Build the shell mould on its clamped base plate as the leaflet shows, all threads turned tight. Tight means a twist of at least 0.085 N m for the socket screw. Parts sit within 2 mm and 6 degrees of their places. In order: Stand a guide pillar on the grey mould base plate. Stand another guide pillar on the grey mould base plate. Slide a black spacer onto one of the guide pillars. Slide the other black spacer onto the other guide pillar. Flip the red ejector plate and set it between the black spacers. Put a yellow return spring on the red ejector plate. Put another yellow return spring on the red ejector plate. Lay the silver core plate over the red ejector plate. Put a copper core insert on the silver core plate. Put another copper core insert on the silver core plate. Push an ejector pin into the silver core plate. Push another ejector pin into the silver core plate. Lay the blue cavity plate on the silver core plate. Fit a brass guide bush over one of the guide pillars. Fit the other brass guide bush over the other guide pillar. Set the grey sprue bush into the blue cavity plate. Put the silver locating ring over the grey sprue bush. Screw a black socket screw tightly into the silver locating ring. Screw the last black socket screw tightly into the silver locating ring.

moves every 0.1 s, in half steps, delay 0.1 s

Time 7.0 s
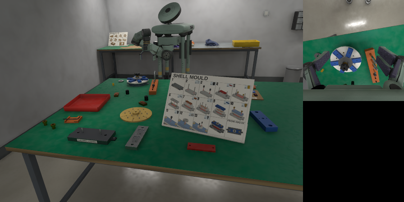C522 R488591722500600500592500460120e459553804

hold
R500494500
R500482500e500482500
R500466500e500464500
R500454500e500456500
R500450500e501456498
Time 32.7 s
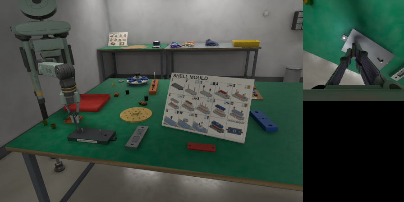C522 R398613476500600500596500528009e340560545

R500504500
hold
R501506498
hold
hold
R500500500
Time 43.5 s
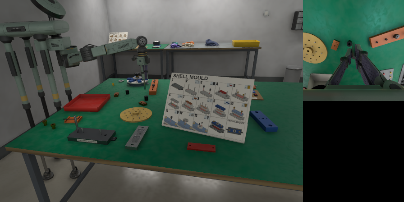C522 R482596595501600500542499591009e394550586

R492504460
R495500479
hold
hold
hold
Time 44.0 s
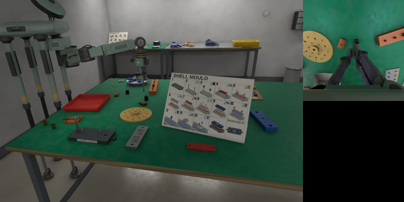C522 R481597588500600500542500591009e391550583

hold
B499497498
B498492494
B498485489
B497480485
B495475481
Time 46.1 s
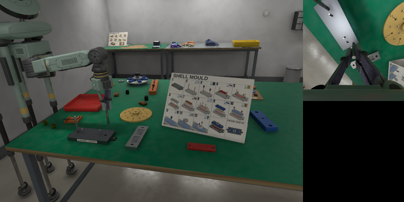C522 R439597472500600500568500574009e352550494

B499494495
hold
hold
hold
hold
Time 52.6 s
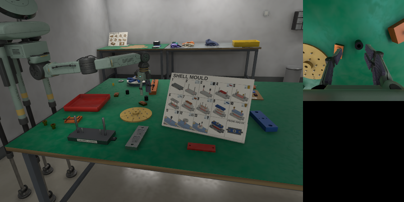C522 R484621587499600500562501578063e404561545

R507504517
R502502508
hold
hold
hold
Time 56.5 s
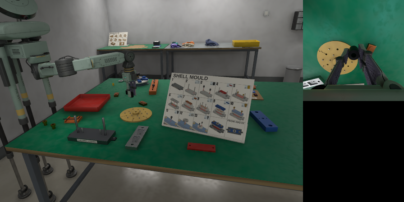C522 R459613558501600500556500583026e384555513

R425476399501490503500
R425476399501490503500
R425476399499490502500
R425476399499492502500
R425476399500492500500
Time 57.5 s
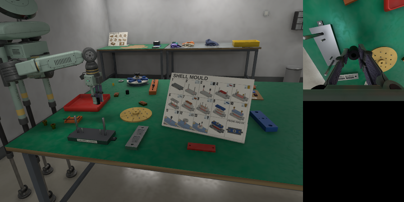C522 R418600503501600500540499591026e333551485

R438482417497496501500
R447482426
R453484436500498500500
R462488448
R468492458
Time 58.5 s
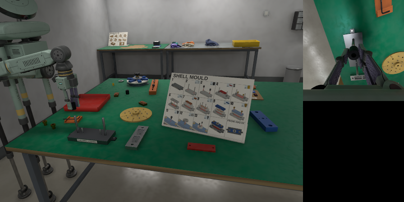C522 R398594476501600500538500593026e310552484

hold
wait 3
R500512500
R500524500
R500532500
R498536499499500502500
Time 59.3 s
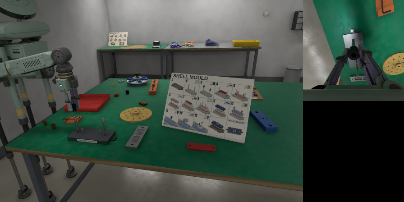C522 R398596476501600500538500593026e310553484

R498530499
R500522500
R500512500
hold
hold
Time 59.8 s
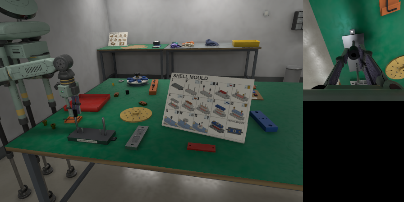C522 R398604476500600500538500593026e309556484

hold
R500516500
R500536500
R500560500
R500578500
R500578500
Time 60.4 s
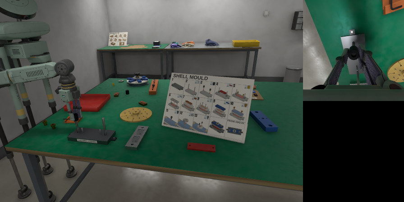C522 R398611476500600500538501593026e309560483

R500564500
R500548500
R500530500
R500516500
hold
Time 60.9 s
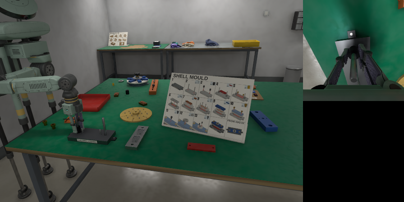C522 R398627476500600500538501593026e308568483

hold
R500500500
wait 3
R500502500500500500513
hold
R502504501
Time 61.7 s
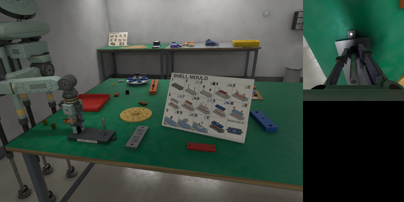C522 R398627476500600499538501593027e308568483

hold
R500500500
hold
R500492500
R500476500
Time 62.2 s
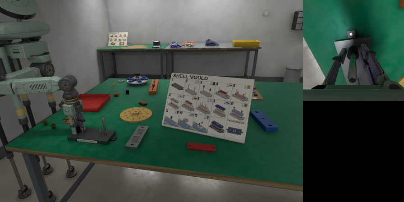C522 R398628476500600500538501593039e308568483

R502454505
R504430518500502500500
R511416538500508500524
R521416570500514500500
R529434599502518501500
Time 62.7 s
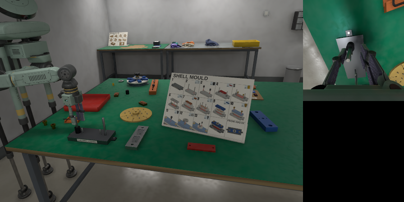C522 R400613480500600499540501591040e309560483

R542454634504520497500
R553476660505524496500
R545502636502532501500
R538514625503536499500
R538518629503540499500
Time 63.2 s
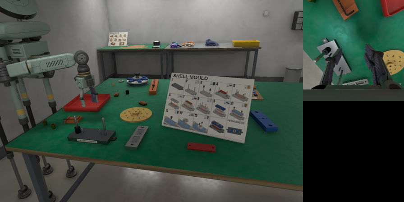C522 R409604511500600499560501580063e324552484

R539518630502542501500
R539520625502542501500
R538520625501542498500
R538518627501544498500
R538516625501544498500
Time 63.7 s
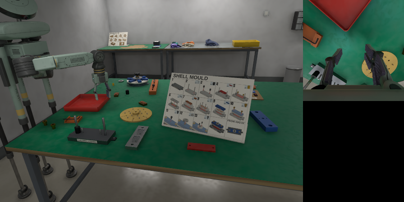C522 R420609546499600499586501550063e349547491

R539518625501542498500
R540518624501540498500
R540518628503540499500
R539518625501536498500
R537518622501532498500
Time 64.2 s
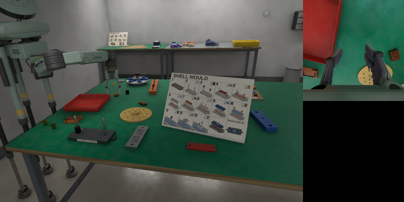C522 R431614580499600499599501513063e377545509

R538516625501530498500
R537516617501524498500
R534516607501518498500
R529514590501512498500
R525512577501508498500
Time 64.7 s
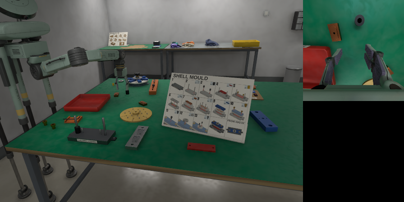C522 R440619612499600499599501489063e397546534

R522508561
R516506550
R512506533
R507504522
R503502511
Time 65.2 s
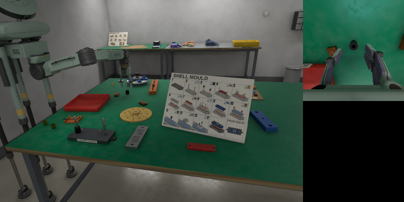C522 R446621628499600499599500485063e403549549

hold
hold
hold
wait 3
R499510497500500500480
R497522496
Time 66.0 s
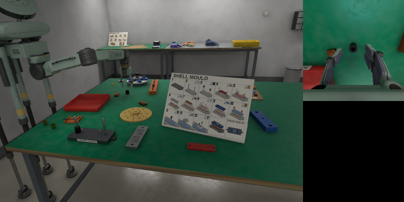C522 R446621629500600500599500485063e403550550

R497536496
R498544499
R498540499
R500530500
R500516500503500499500
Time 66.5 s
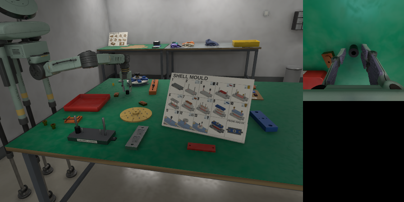C522 R445630629500600499599500485043e404554550

R500508500
R500504500500500500500
hold
hold
R501498498500500500460
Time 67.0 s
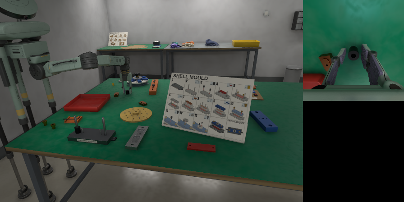C522 R446633629500600500599500485043e404555550

R500498500500500500460
R500500500500500500460
R500500500500500500463
hold
hold
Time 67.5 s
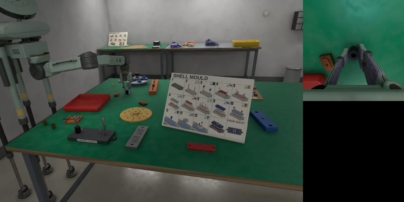C522 R446633629500600500599500485026e404555550

hold
hold
R498482499
R498464495
R499446472500506500500
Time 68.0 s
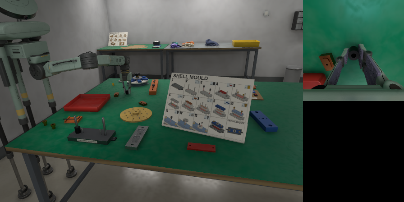C522 R446631629500600500599500485026e404555549

R497438442500514500500
R495444407500520500500
R496456384500526500500
R495466375499532502500
R494472372499536502500
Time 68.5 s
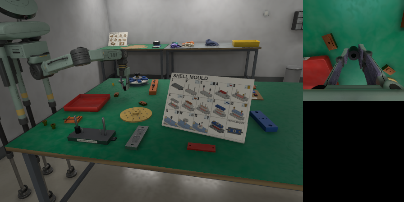C522 R445618610501600500596499471026e396546534

R493476369499540502500
R492478371500542500500
R495478375500544500500e434494428
R496478373499546502500e437512432
R495480375499546502500e436510441
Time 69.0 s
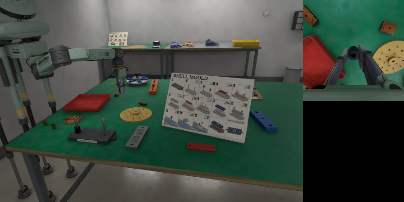C522 R442611575501600500578500438026e378541511

R494480372499548502500
R493478374500546500500
R494480372500548500500
R494480372499546502500
R494480372497544501500
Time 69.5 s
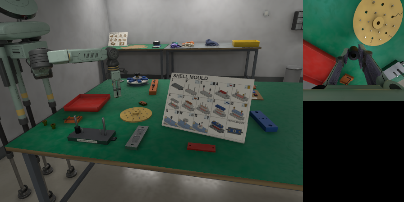C522 R440605540500600501543501410026e360541498

R494480372498542499500
R494480376500538500500
R494478372499534502500
R494480376497530501500
R494482384498526499500
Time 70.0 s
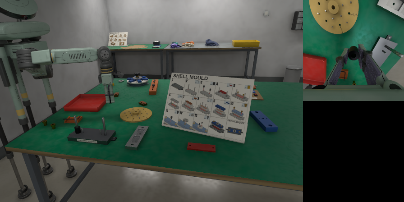C522 R438600505500600501507501400026e349540493

R494484392498518499500
R496486402498512499500
R497488417498508499500
R498490436
R499490447
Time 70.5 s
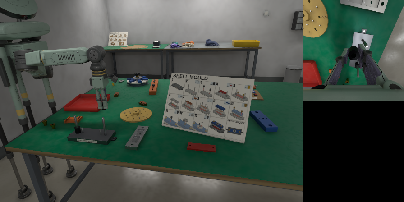C522 R436595476500600501490501401026e348541492

R499492463
R500496475
R500498487
hold
hold
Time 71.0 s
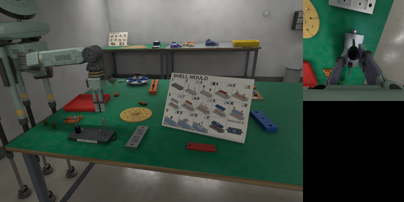C522 R436594467500600500490500401026e350542493

hold
hold
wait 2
R498512499500502500500
R498524499
R498532499
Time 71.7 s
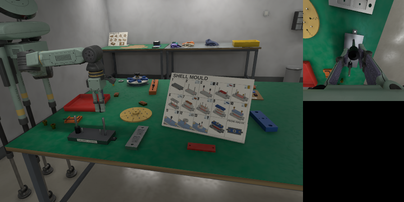C522 R436595467500600500489500401026e350543492

R500536500
R500530500
R499522502
R497510501
hold
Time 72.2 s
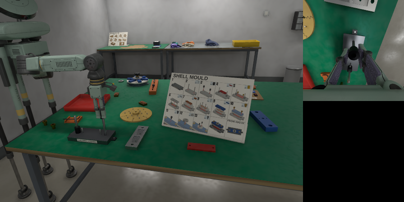C522 R436603467500600500489500401026e349546491

hold
R502500501
hold
hold
R500516500
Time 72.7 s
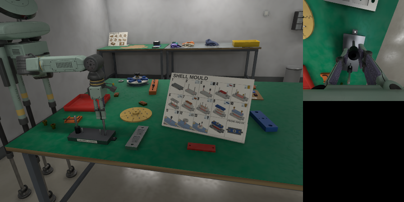C522 R436604467500600500489500401026e349546491

R500536500
R500560500
R500576500
R498578499
R498568499500500500500
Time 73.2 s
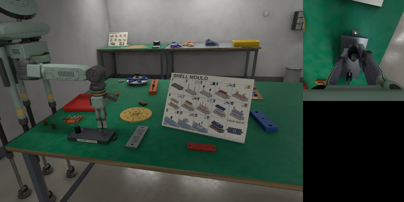C522 R436618467500600500489500401026e348552489

R499548502
R500532500
R500514500
hold
hold
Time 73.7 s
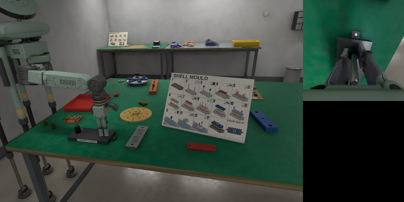C522 R436627467500600500489500401026e348557488

R500500500
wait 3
R500502500500500500513
hold
R498502499
hold
hold
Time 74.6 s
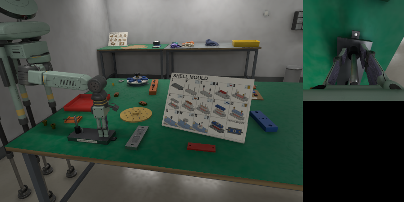C522 R436627467500600500489500401039e348558488

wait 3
R500494500
R500480500
R502460501500506500500
R504436500500518500500
R512422499499536502540
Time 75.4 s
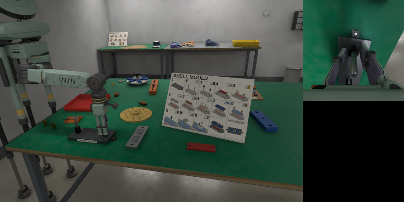C522 R436623467500600500487500401039e348555488

R519420499499560502540
R524428502500572500540
R526438503500566500536
R525448504500550500500
R520462504500528500500
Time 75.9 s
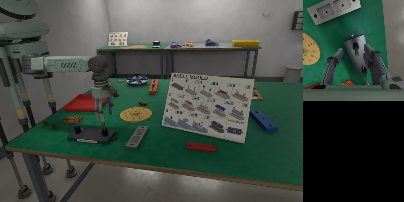C522 R441603467500600500440500420062e355546493

R514472503500514500500
R506488501
R502498501
hold
hold
hold
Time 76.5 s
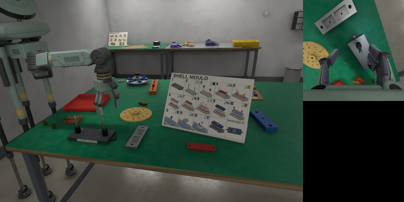C522 R444597468500600500429500430082e359544496

B500498501
B499496503
B498493505
B497491506
B497488508
B496485510
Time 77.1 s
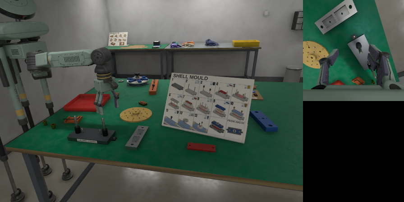C522 R444597468500600500430500429082e359544495

B496483511
B495481513
B494479514
B494477516
B494475517
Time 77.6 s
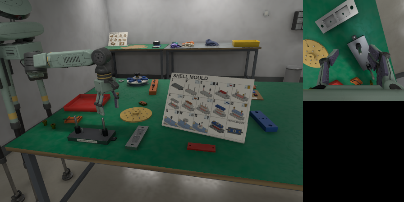C522 R445597467500600500433500426082e358544491

B493472518
B492470520
B492468521
B492467523
B491464524
